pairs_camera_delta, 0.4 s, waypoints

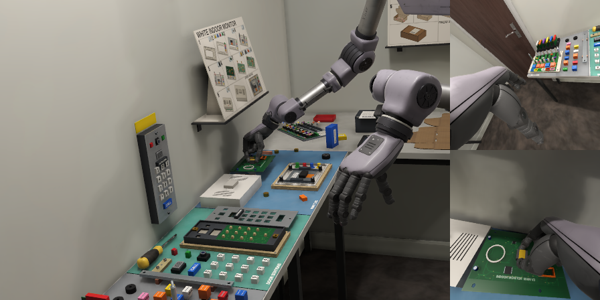R 101 34 1999, -6 99 -9, -81 1 58, 6, tips 14 29 124, 21 57 126, 5 44 66, -12 41 58, -27 38 53. L 250 102 986, 11 95 30, 93 -21 31, 96, tips 15 12 123, 26 -105 124, 5 -106 125, -16 -106 122, -40 -102 103. Base. Camera 706, -11 -95 -30

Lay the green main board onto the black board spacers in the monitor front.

R: position x=+78 y=-13 z=-46 rotation rx=-0.4 ry=+2.1 rz=+0.2 grip=-6 thumb thumb_x=+4 thumb_y=+19 thumb_z=-5 index index_x=-2 index_y=-19 index_z=-8 middle middle_x=+0 middle_y=+1 middle_z=-3 ring ring_x=+0 ring_y=+2 ring_z=-2 little little_x=+0 little_y=+0 little_z=-1 | L: position x=+0 y=+0 z=+0 | base forward=+0 left=+0 turn_left=+0.0
